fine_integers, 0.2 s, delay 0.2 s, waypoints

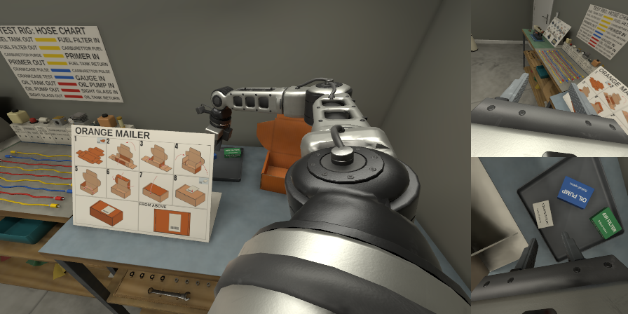R 426 -555 975, 22 3 -97, 13 -99 0, 48. L 503 33 1212, 93 -16 -34, -17 -99 1, 80. Base. Head -62 36. Camera 81 -77 1370, 38 -72 -58, -88 -47 0
42570,-55465,97546,-30989,-1961,-3486,4815,50261,3273,121169,24826,-1991,17362,7960,0,0,0,-10790,6211

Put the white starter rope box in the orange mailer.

47945,-53998,93694,-30997,-1838,-3976,5115,50265,3284,121167,24885,-1992,17259,7960,-11,1,9,-10776,6212
